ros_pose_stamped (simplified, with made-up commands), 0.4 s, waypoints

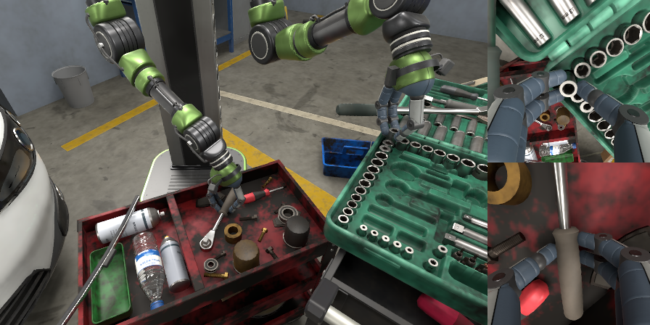R 426 166 541, 16 -6 -98, -36 -93 0, 19, tips 0 -20 145, 12 16 146, -12 16 146. L 517 523 873, 5 8 -100, 98 19 6, 10, tips 0 16 145, 12 -11 146, -12 -11 146. Camera 990 221 1205, -75 0 -66, 1 100 -1
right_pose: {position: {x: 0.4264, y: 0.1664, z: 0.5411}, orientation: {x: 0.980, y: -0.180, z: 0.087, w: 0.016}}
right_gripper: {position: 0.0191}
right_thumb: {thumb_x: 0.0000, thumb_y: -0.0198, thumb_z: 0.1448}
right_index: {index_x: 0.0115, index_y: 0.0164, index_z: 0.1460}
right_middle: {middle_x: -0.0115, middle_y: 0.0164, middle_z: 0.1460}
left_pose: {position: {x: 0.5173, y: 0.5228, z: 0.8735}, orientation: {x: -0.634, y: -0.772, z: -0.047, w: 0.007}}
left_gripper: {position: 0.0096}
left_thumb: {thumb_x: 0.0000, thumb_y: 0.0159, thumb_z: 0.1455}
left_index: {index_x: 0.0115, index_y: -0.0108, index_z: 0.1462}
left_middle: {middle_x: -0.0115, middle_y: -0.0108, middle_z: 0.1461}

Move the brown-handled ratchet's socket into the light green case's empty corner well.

right_pose: {position: {x: 0.4261, y: 0.1661, z: 0.5400}, orientation: {x: 0.980, y: -0.180, z: 0.087, w: 0.016}}
right_gripper: {position: 0.0041}
right_thumb: {thumb_x: 0.0000, thumb_y: 0.0045, thumb_z: 0.1346}
right_index: {index_x: 0.0115, index_y: -0.0052, index_z: 0.1362}
right_middle: {middle_x: -0.0115, middle_y: -0.0054, middle_z: 0.1361}
left_pose: {position: {x: 0.5174, y: 0.5226, z: 0.8733}, orientation: {x: -0.634, y: -0.771, z: -0.047, w: 0.007}}
left_gripper: {position: 0.0163}
left_thumb: {thumb_x: 0.0000, thumb_y: 0.0202, thumb_z: 0.1458}
left_index: {index_x: 0.0115, index_y: -0.0153, index_z: 0.1464}
left_middle: {middle_x: -0.0115, middle_y: -0.0151, middle_z: 0.1462}
